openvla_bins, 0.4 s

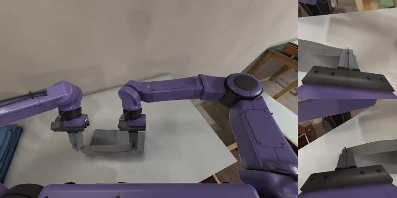R -59 182 445, 0 96 27, -100 0 0, 4. L -285 182 445, 0 96 28, -100 0 0, 5. Base. Head 0 52. Camera 1426, 0 -62 -78

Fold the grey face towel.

128 128 128 128 129 128 2 128 128 128 127 128 128 19 128 128 128 128 128
